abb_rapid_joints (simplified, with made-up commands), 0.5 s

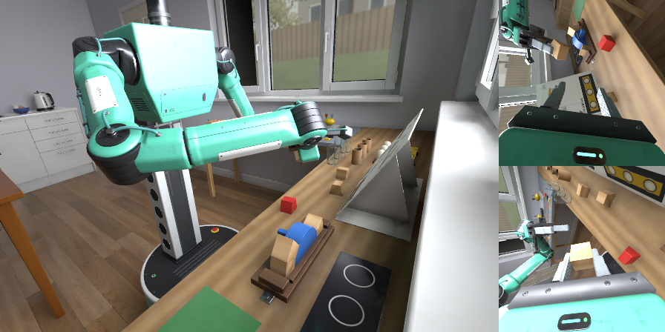R joints 60 22 -67 79 -68 73 6, 577 47 199, -36 73 -58, 43 -41 -80, 39. L joints -4 31 -2 120 -106 57 -132, 518 209 176, 54 -74 -41, -23 34 -91, 64. Torso joints 650. Base. Camera 867 -570 430, -59 72 -37, 79 61 -8
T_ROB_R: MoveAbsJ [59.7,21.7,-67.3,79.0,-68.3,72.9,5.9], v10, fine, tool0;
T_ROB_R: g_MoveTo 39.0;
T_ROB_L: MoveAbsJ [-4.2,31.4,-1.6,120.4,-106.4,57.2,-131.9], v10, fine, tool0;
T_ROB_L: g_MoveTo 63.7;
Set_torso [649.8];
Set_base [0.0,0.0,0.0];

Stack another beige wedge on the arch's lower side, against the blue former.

T_ROB_R: MoveAbsJ [62.7,23.0,-69.8,77.6,-75.5,76.4,-9.6], v150, fine, tool0;
T_ROB_R: g_MoveTo 29.3;
T_ROB_L: MoveAbsJ [7.3,35.9,-12.6,118.6,-121.7,67.4,-127.3], v100, fine, tool0;
